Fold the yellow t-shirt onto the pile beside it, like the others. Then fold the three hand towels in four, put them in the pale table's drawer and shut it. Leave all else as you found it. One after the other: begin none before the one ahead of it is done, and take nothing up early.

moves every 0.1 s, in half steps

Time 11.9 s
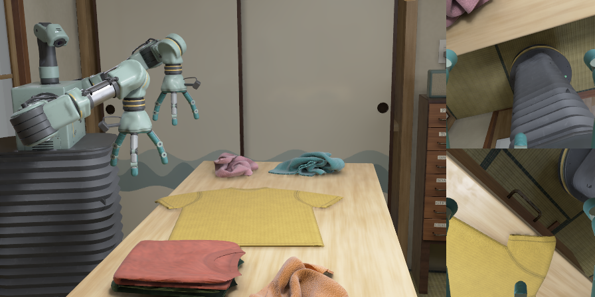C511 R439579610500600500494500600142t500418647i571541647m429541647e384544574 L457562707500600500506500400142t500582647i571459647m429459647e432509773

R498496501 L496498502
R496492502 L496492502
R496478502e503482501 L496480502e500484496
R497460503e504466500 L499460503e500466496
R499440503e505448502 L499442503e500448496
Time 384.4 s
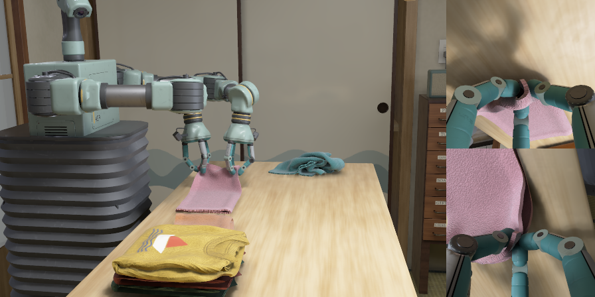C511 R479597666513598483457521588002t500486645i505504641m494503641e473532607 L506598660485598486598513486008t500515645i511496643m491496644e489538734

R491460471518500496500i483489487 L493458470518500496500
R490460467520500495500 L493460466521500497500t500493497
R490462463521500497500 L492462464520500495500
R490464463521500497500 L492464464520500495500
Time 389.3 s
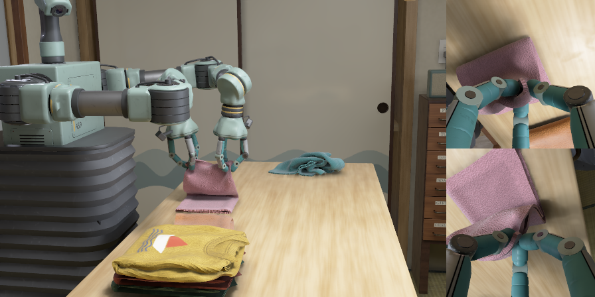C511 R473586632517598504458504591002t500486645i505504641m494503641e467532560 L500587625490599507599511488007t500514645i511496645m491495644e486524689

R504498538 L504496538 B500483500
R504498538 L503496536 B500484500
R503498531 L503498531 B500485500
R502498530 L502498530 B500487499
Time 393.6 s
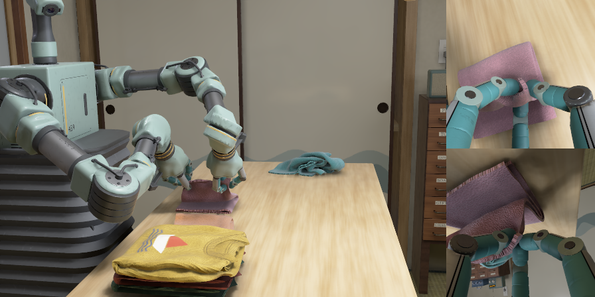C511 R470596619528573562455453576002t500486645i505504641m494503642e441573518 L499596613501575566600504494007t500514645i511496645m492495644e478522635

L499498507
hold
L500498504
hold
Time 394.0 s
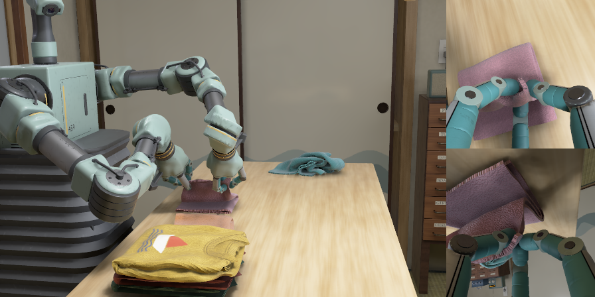C511 R470596620528573562455453576002t500486645i505504641m494503642e441573518 L499596613501575566600504494007t500514645i511496645m492495644e478522635

hold
hold
R497500499 L497500499
R497502497498500501500 L497502497503500501500
R497504493 L497506493
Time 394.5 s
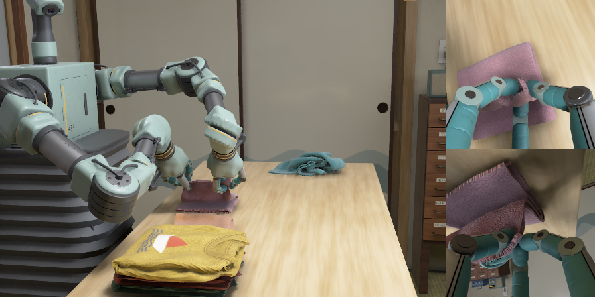C511 R470597619528574561456453576002t500486645i505504641m494503642e441573518 L499597613501575566600504494007t500514645i511496645m492495644e478522635

R496506491 L496508491504500500500
R495508489496500500500 L497508488505502498500
R495508489 L497508488505502498500
R494508487 L498508490506502499500
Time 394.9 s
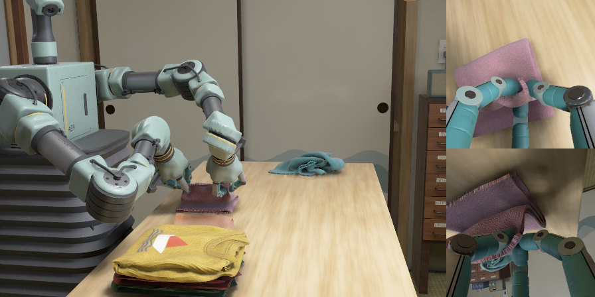C511 R470598617528575560456455577002t500486645i505504641m494503642e440573516 L499598611502573569600504494007t500514645i511496645m492495644e476524631

R495506489496500502500 L498510490504500500500
R496506491 L497508493504500500500
R495504494 L498506495504500498500
L497502499
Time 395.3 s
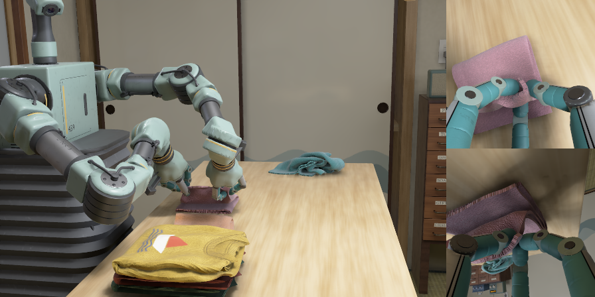C511 R470599615527576559456455578002t500486645i505504641m494503642e439573515 L499600609502571571600504494007t500514645i511496645m492495644e474526627

hold
hold
hold
R498498501497500499500t500518490i486490490m516491489 L498498501t500493497i490504495m507504497
R497498499t500506496i498497498m504498497 L499498498498500501500t500501499i498499498m498499500
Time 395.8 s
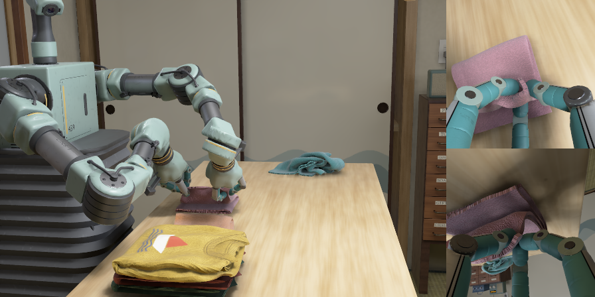C511 R469600615528576559456456578002t500486645i505504641m494503642e439573515 L499600609502571571600504494007t500514646i512496645m492495644e474527626

R496498495496500500500t500493500i512506504m489507503 L498498496496500502500t500509501i508493501m489494503
R497498493t500488501i517509505m484510505 L498496495t500511501i511491501m486492502
R497498493496500500500t500488501i519509505m482510505 L497496493496500500500t500510501i511492502m487493502
R497498493496500500500t500493501i511505503m490506503 L497496493496500500500i506496501m493496501
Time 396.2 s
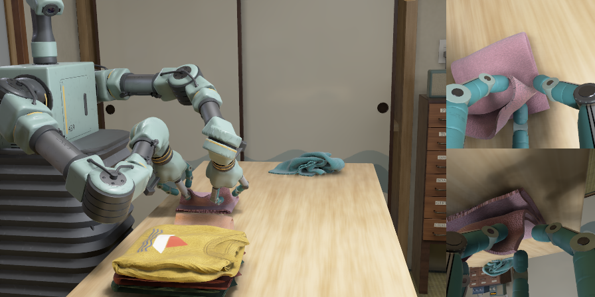C511 R469600613527577557456457579035t500474646i522513646m479512646e439572514 L499600607501572569600504494034t500526646i522487647m479488646e474527626

R496496491494500501500t500498501i504502501m497502501 L497496493494500501500t500501500
R496498491494500501500t500501500 L497498493494500501500
R496498491494500501500t500501500i499500500 L497498493494500501500
R495498494 L497498493
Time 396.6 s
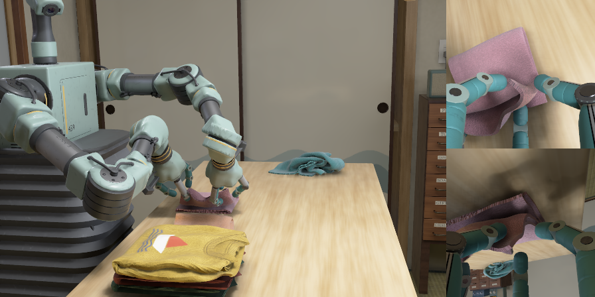C511 R469600612527579555456460580037t500474646i523514647m477513647e439571513 L498600605501574567600504494036t500526647i523487647m477487647e474527626

R495498494496498500500 L496496495496500500500
L497496497
R497498499
R498496501498500501500
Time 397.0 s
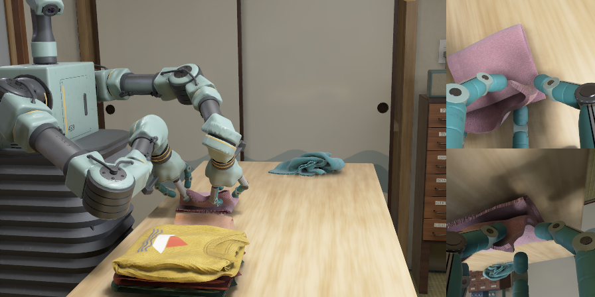C511 R468600611527580554455461580037t500474646i523513647m478513647e440570513 L498600605501575566600504494036t500526646i523487647m477487647e474527626

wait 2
R499498503
hold
L497498503498500501500
R496496502498500501500 L497496503494500501500
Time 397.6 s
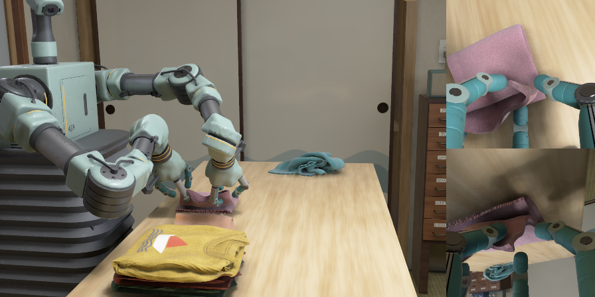C511 R468600610526580553456461581037t500474646i523513647m478513647e440569513 L498600605501575566600504494036t500526646i523487647m477487647e474527626

R495494498496500500500 L498496505490498502500
R496492495494500501500 L496494506486498502500
R495492494492500501500 L497492508482500504500
R495492494490500502500 L494490507477500504500
